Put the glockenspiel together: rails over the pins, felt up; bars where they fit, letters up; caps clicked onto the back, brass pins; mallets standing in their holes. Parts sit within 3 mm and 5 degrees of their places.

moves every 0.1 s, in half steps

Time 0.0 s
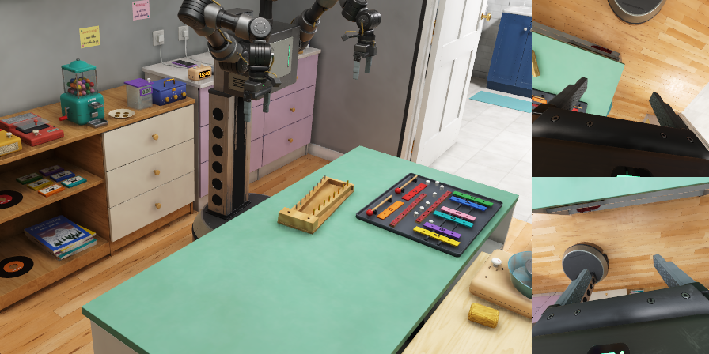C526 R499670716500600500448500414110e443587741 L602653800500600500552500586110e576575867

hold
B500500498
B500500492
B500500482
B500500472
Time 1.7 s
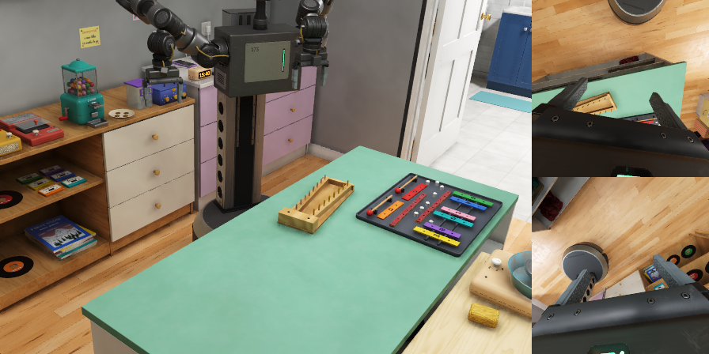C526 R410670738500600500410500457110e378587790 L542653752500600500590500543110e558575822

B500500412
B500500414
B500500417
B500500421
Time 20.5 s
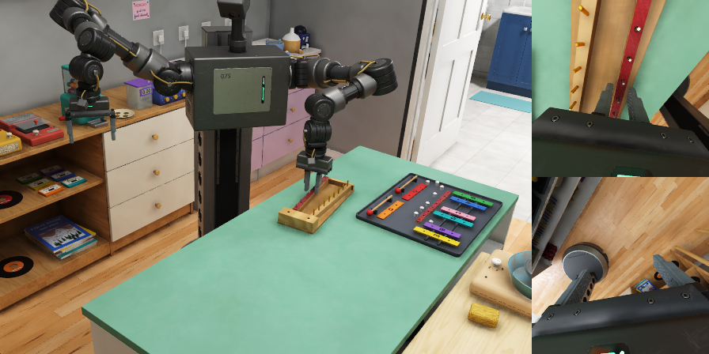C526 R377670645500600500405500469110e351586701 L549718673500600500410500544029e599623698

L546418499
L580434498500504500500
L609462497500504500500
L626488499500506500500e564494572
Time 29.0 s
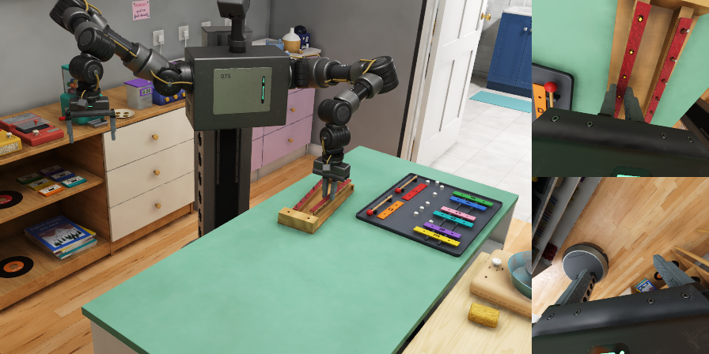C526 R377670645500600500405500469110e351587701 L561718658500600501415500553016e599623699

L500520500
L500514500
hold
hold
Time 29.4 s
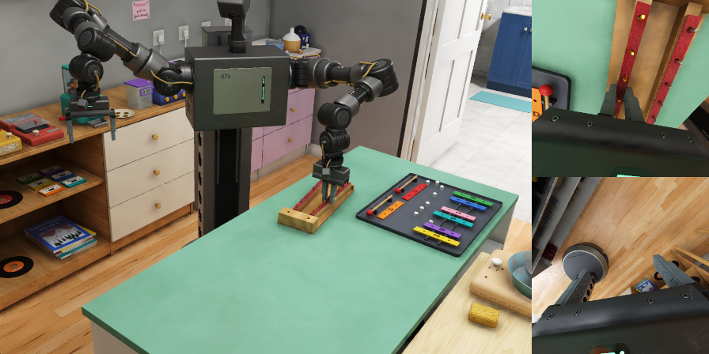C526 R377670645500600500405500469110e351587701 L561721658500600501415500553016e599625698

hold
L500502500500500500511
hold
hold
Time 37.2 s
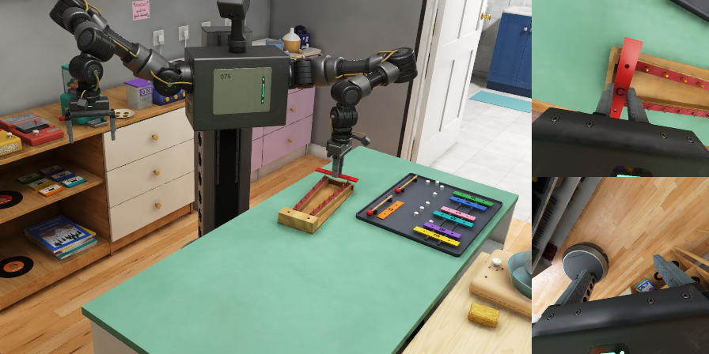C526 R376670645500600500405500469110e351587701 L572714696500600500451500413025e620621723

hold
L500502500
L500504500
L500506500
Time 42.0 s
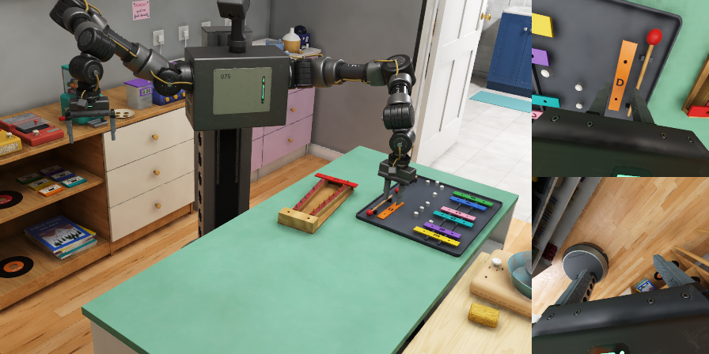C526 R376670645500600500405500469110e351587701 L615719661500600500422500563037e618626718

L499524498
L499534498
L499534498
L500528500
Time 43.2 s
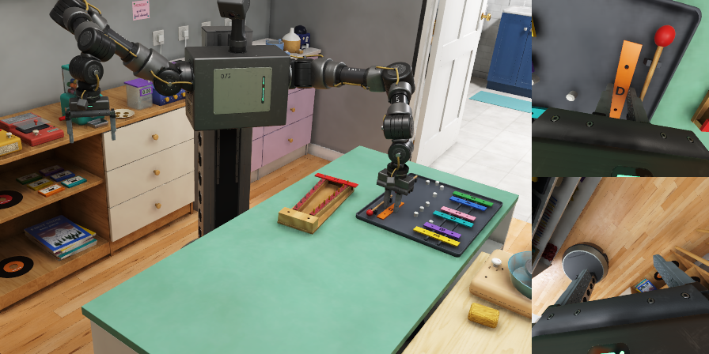C526 R377670645500600500405500469110e351587701 L615728661500600500422500563025e619632716

hold
hold
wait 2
L500482500
L498458501500498500500
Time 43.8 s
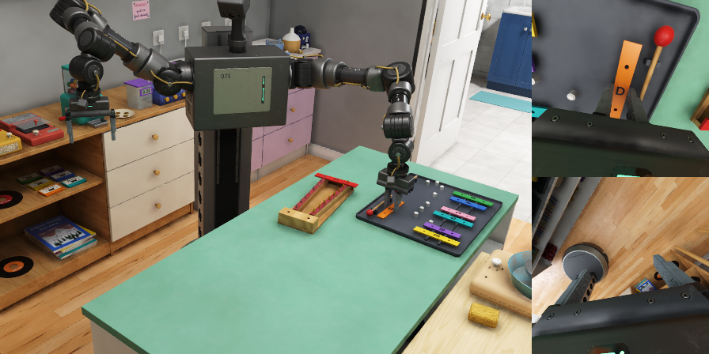C526 R377670645500600500405500469110e351587701 L615726661500600500422500563024e619632716

L497424502499486498500
L490404506499470498500
L467406519500442500500e503446526
L443424533501416502500e503446529
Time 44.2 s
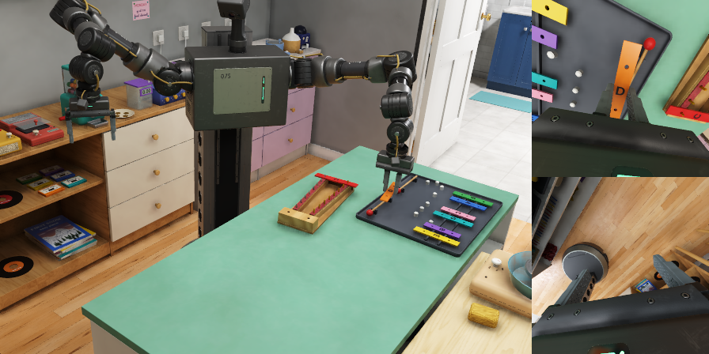C526 R377670645500600500405500469110e351586701 L611709663500600500408500540024e619623720

L422456545501402502500e503460526
L412480551500400500500e502472520
L405498555501400502500e504490511
L403500556501398502500e498486504
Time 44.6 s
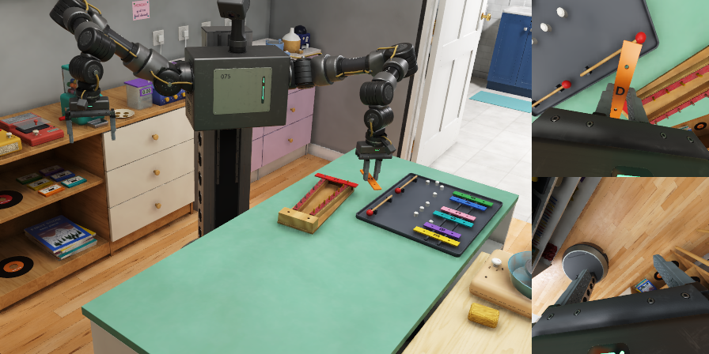C526 R377670645500600500405500469110e351587701 L594705673500600499403500475024e620617725

L404502557501398502500e491482496
L405502555501400502500e487484489
L405502555501408502500e485490481
L408506553501420502500
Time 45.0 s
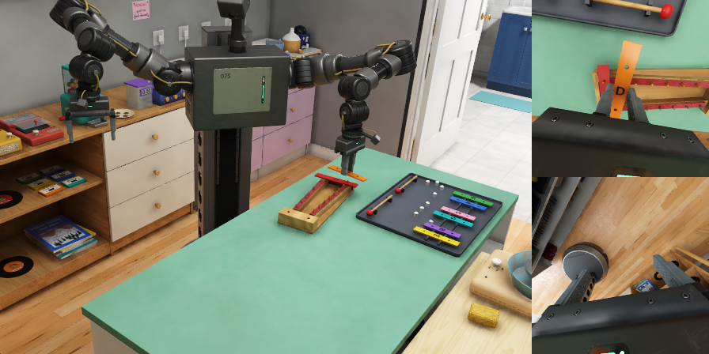C526 R376670645500600500405500469110e351586701 L576705683501600499438500422024e618614723

L429524541501450502500
L451544528501476502500
L476546514
L491536505
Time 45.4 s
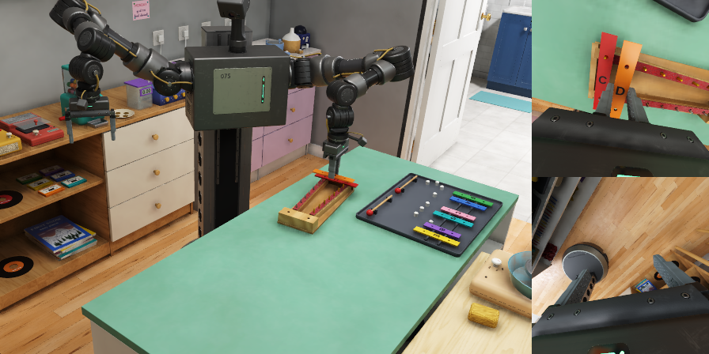C526 R377670645500600500405500469110e351586701 L568712688500600500451500413024e615618717

L500520500
hold
L500502500
hold
hold
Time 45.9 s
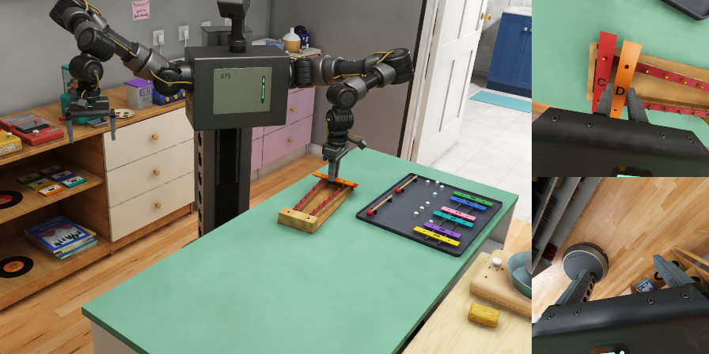C526 R377670645500600500405500469110e351586701 L568714688500600500451500413024e615620717

L500502500
L498504501
L498506501
L498508501
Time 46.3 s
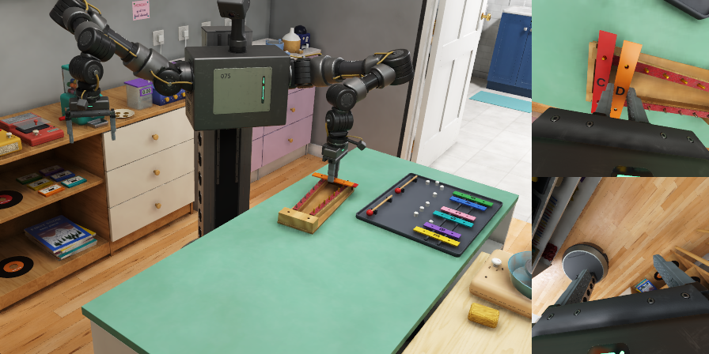C526 R377670645500600500405500469110e351586701 L568715688500600500451500413024e615620716

L500510500
L500512500
L500512500
L500514500
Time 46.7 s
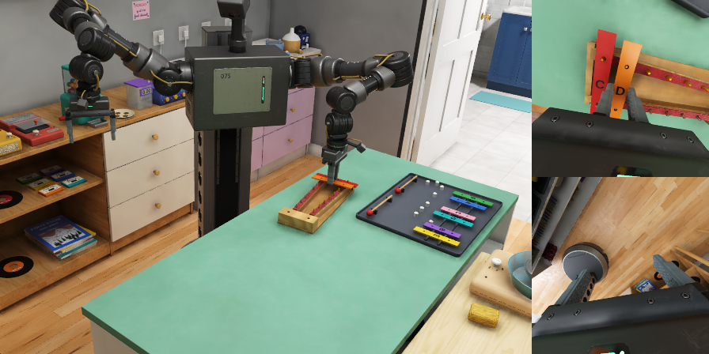C526 R377670645500600500405500469110e351586701 L568718688500600500451500413024e615622715

L500514500
L500512500
hold
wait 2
L500500500500500500510
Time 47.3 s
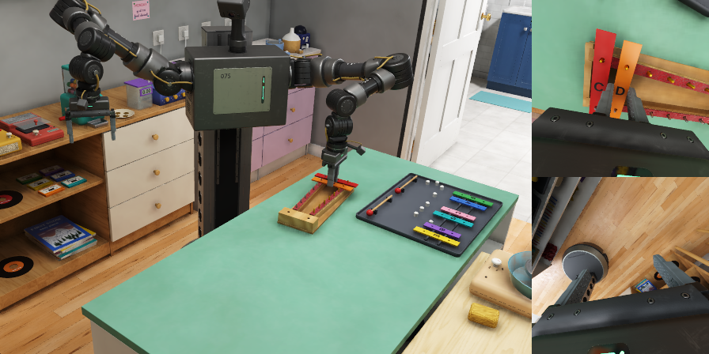C526 R377670645500600500405500469110e351586701 L568719688500600500451500413024e615624715

L500500500500500500503
hold
hold
hold
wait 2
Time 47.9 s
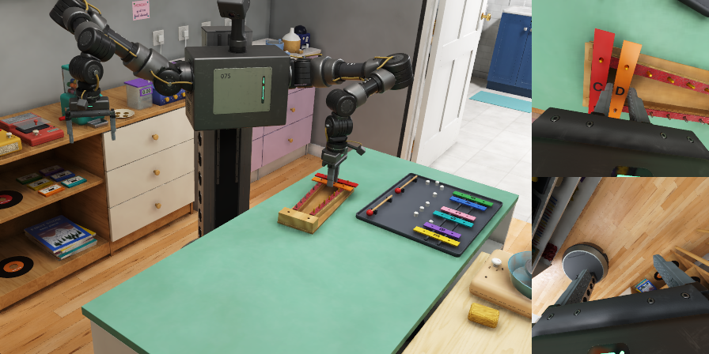C526 R377670645500600500405500469110e351586701 L568719688500600500451500413027e615624715

L500482500
L503462498500500500509
L514438485499500498500e500454521
L533428469498500497500e499446526
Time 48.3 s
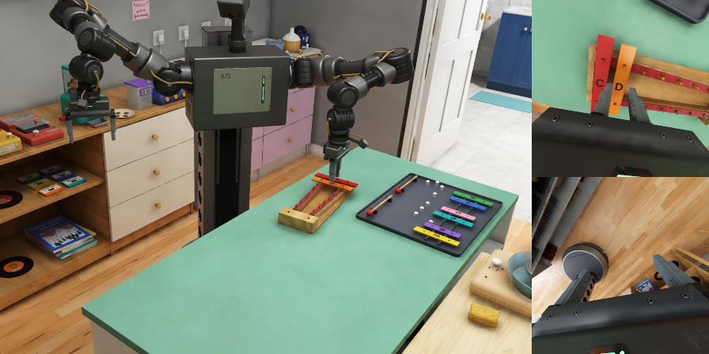C526 R377670645500600500405500469110e351587701 L569711686500600499451500413035e616619717

L557444447495502491500
L578468427489504485500
L591490418486504480500
L594498414485506478500
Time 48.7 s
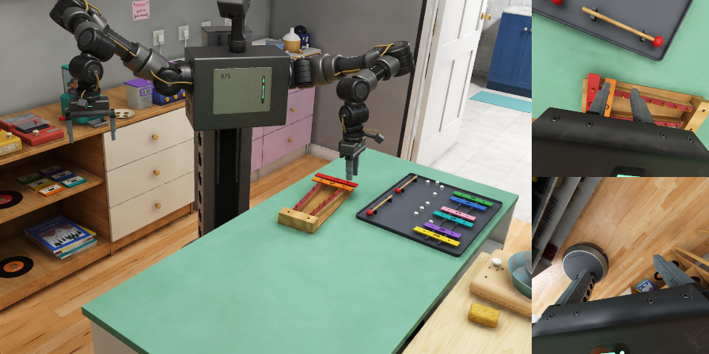C526 R377670645500600500405500469110e351587701 L584705673509599493449499414036e616614720

L594500414484506477500e490500487
L592502415484506477500
L593500412484504477500
L594502414484504477500
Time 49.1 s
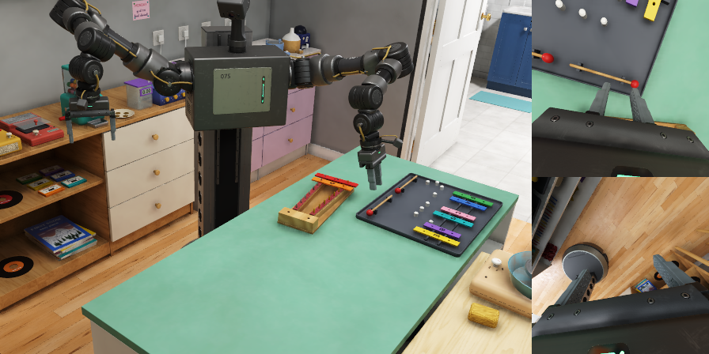C526 R376670645500600500405500469110e351587701 L602705656523596483446498416036e614615717

L594500414483506475500
L592500415483506475500
L593500412483506475500e492530477
L594500414484504477500e491534475
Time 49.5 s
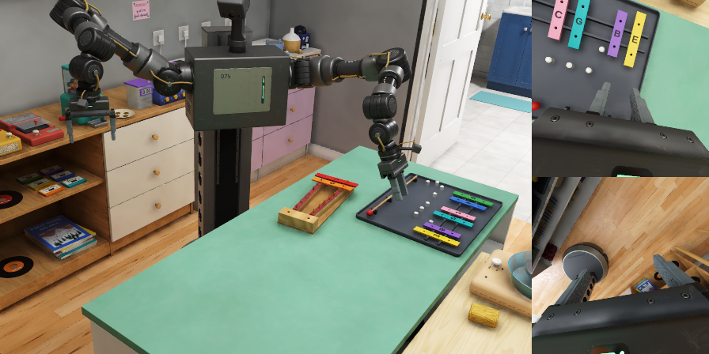C526 R376670645500600500405500469110e351587701 L619705640537589473443499418036e612619712

L592502415484504477500e489538472
L592502415484504477500e488546470
L587510418488504479500e482552469
L578522427491504484500
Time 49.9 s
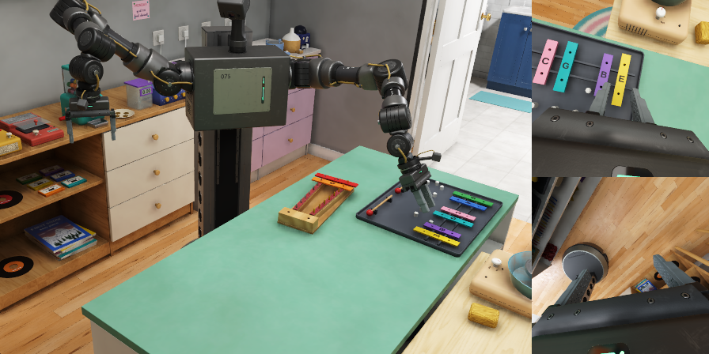C526 R377670645500600500405500469110e351587701 L637706624547581465441500419036e609628706

L553542449494502490500
L528556472
L510554490
L503538498
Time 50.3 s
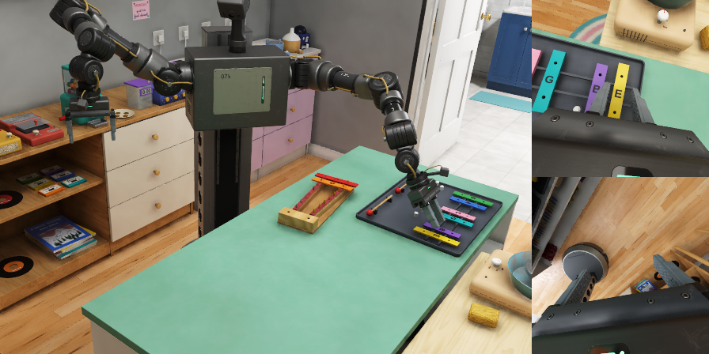C526 R377670645500600500405500469110e351587701 L642715619549579464440501420036e605637701

L499520498
L497510499
L500504500
hold
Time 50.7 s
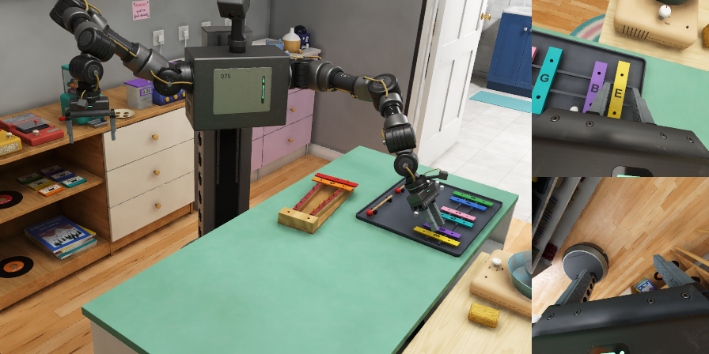C526 R376670645500600500405500469110e351587701 L642717619550579463440500420036e605639701

hold
hold
L500512500500502500500
L497524499
L498534501
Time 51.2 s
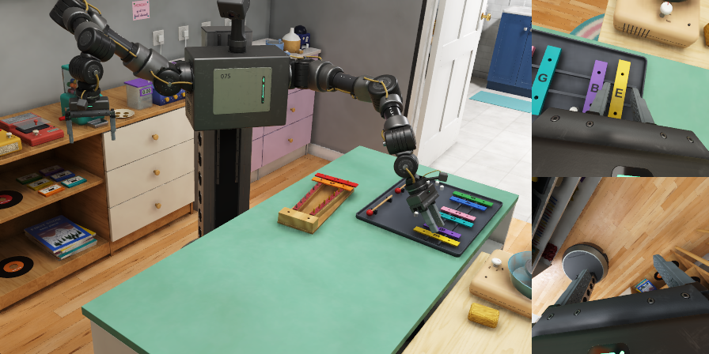C526 R376670645500600500405500469110e351587701 L642720619549579463440500420036e605640701

L500532500
L500528500
L500520500
L500512500
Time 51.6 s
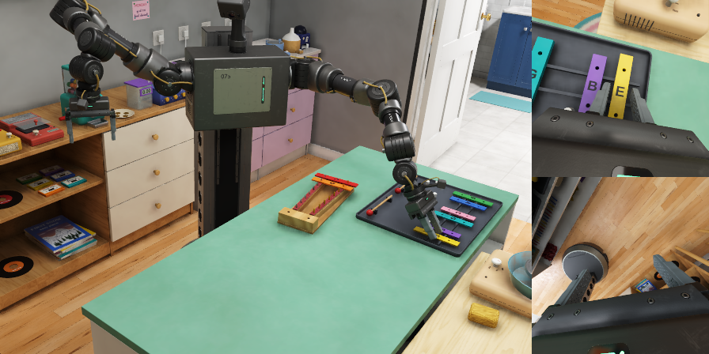C526 R377670645500600500405500469110e351587701 L642725619549579463439500420036e605644700

Le506514503
L500502500
hold
hold
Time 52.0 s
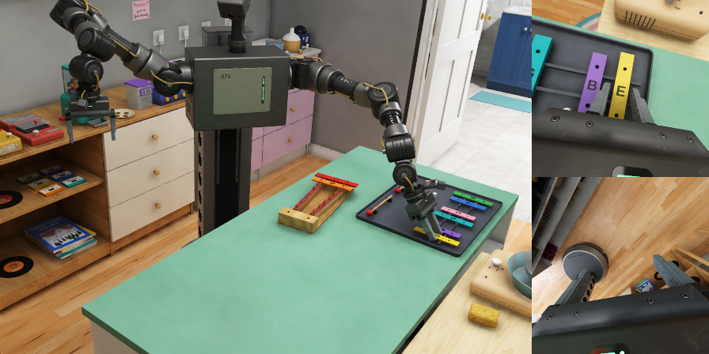C526 R377670645500600500405500469110e351587701 L642726619549579463440500420036e605646701

L500500500500500500464
hold
hold
hold
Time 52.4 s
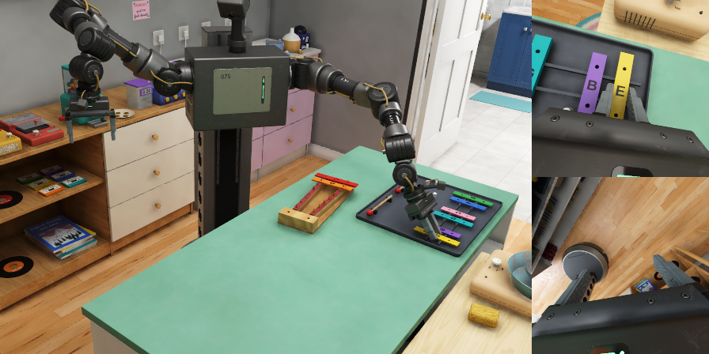C526 R377670645500600500405500469110e351587701 L642726619549579463440500420024e605646701

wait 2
L500480500
L498456501
L494422506
L485406513
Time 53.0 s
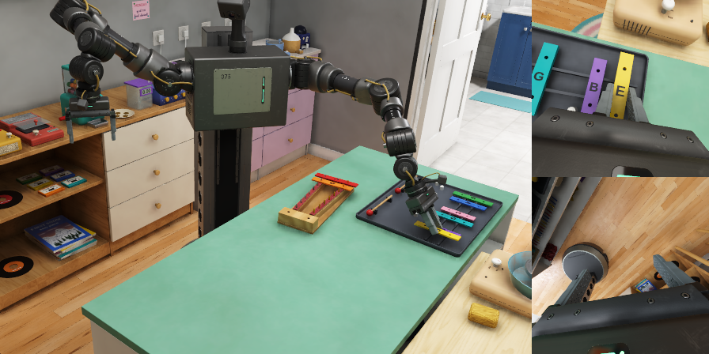C526 R377670645500600500405500469110e351587701 L642719619549579463439500420024e607641702

L459412533500498500500
L433436552500496500500e522442531
L414468568500494500500e519456528
L407488574501494502500e511468519
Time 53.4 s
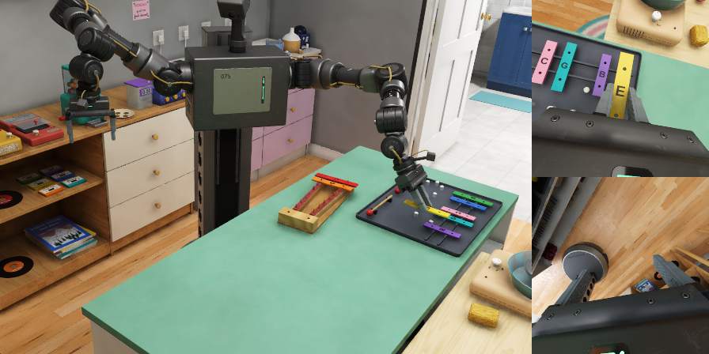C526 R377670645500600500405500469110e351587701 L631705628550578463441500419024e611630708

L401500577501494502500e502476508
L401500577503494501500e485464495
L399502577503494501500e464444481
L400502576503494501500e444428470
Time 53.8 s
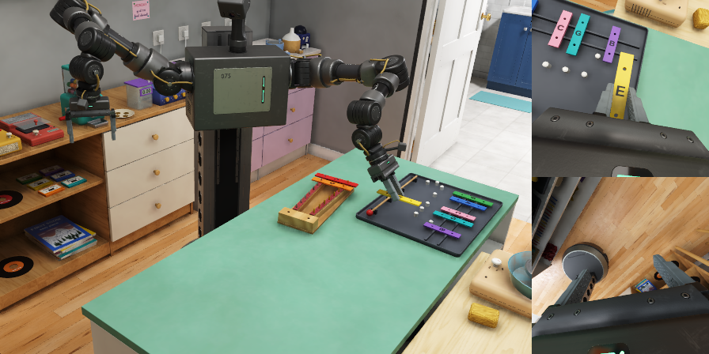C526 R377670645500600500405500469110e351587701 L612705642551579465444500417024e609623708

L401502577502494499500e431428464
L402500579502494499500e416430458
L401502580503492501500e405438455
L401500580501492502500e391440454
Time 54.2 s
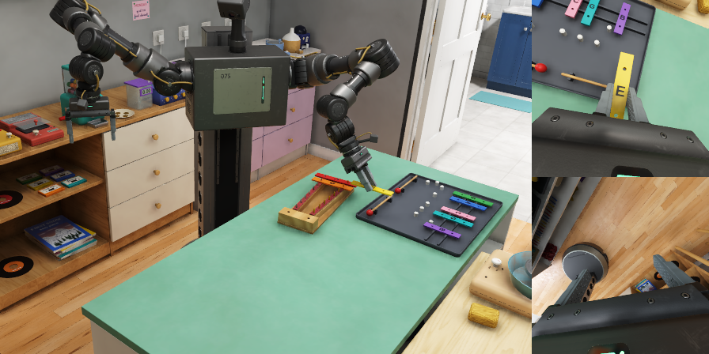C526 R377670645500600500405500469110e351586701 L593705657552578467447500415024e595609701

L401502580501492502500e382452455
L402502579502494499500e364454456
L404502578502494499500e362468460
L408506573e369484465
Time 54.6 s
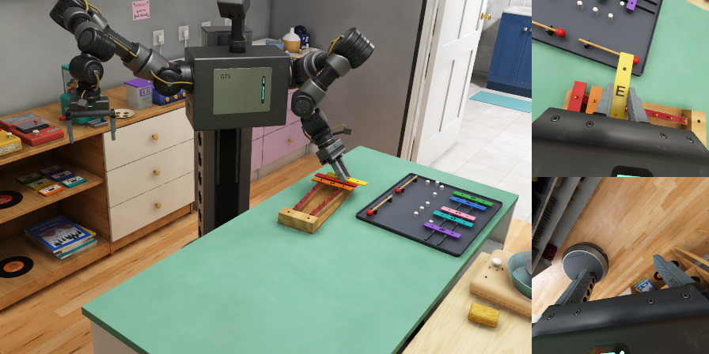C526 R377670645500600500405500469110e351586701 L575705672554578468450499413024e570601693

L427526558e398518464
L453546539503498501500e428542463
L479550519
L492538507
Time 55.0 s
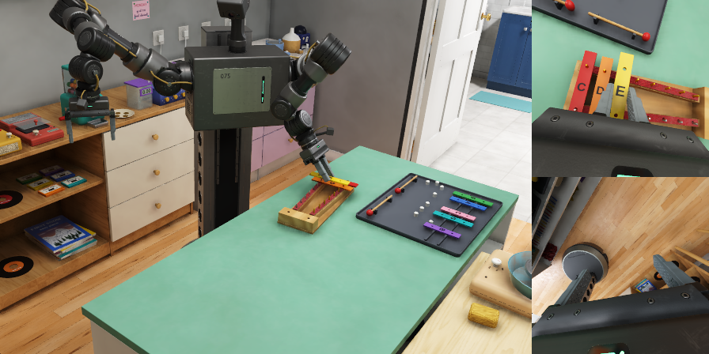C526 R376670645500600500405500469110e351586701 L564710680554579470451500413024e554606686

L498520501
L498510501
hold
hold
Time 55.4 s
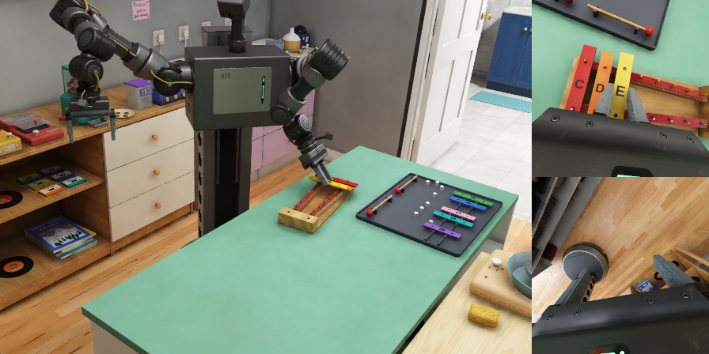C526 R376670645500600500405500469110e351586701 L564715680554579470451500413024e554609685

hold
L501502502
L501504502
L500506500
L500508500
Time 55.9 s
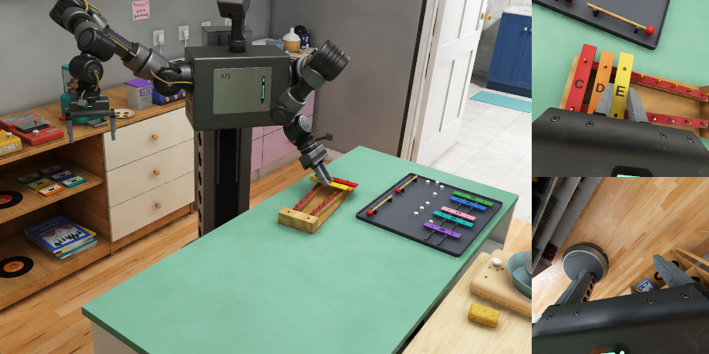C526 R376670645500600500405500469110e351586701 L564715680554579470451500413024e554610684

L500510500
L500510500
L500512500
L500514500
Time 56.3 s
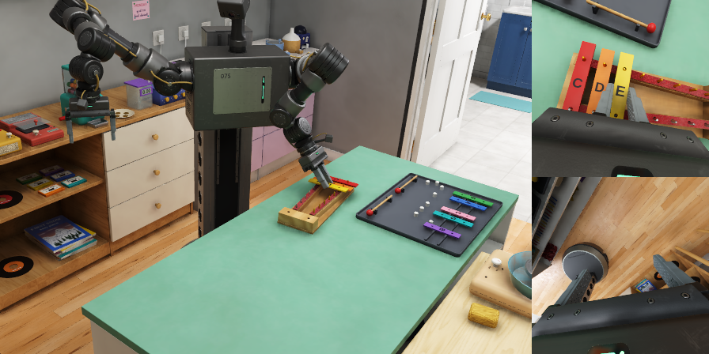C526 R377670645500600500405500469110e351586701 L564717680554579470451500413024e554612683

L500514500
L500512500
L500506500
hold
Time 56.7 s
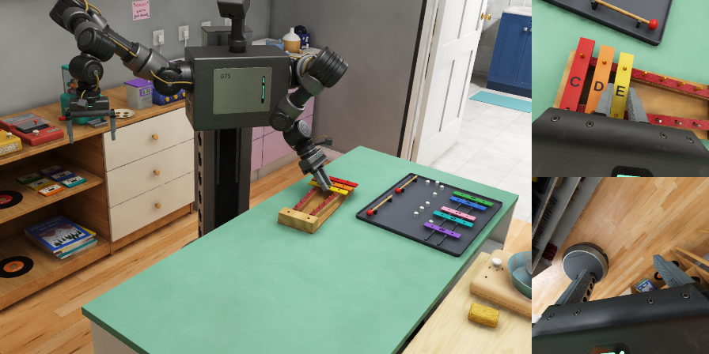C526 R377670645500600500405500469110e351586701 L564720680554579470451500413024e553615683

hold
L500502500500500500510
L500502500500500500503
hold
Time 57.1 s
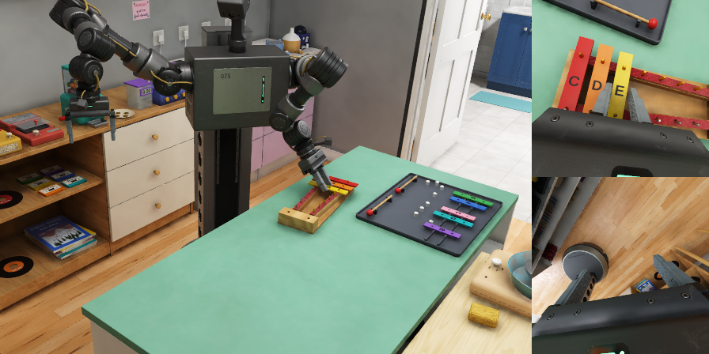C526 R376671645500600500405500469110e351586701 L564720680554579470451500413027e553615682

hold
hold
hold
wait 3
L500480500
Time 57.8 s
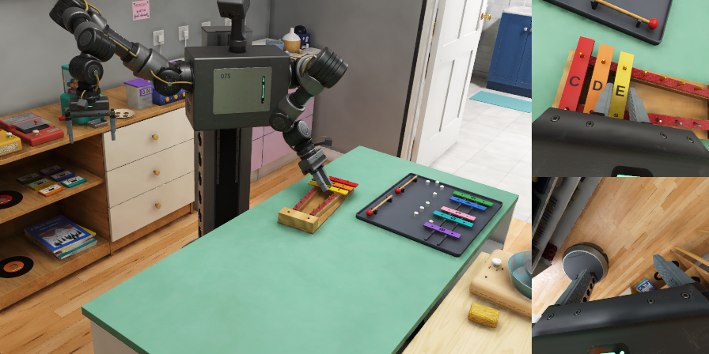C526 R376670645500600500405500469110e351586701 L564720680554579470451500413027e553615682

L504458500500500500509
L526434501
L552426502
L585442504500502500500e604438556
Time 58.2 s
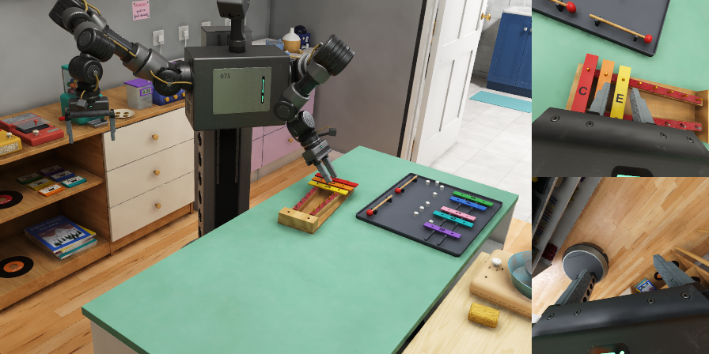C526 R376671645500600500405500469110e351586701 L568709680554579470451500413036e560604688

L609470505e628468558
L623492505500504500500e645496564
L628498505500504500500e655506577
L628500505500504500500e652512592
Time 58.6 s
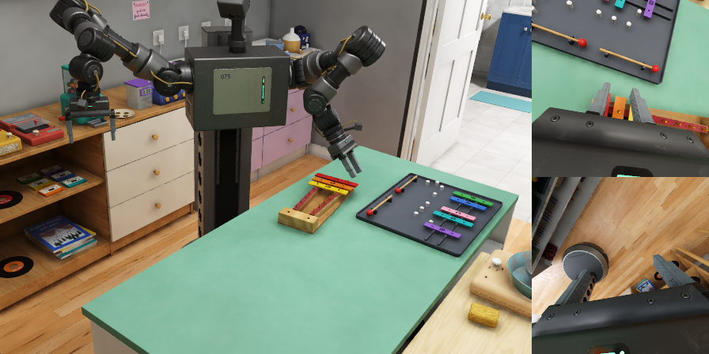C526 R377670645500600500405500469110e351587701 L590705681553579469449500414036e587601701

L623500505500504500500e644518606
L623500505500504500500e645536624
L623498505499506498500e640554639
L625498504e630572649
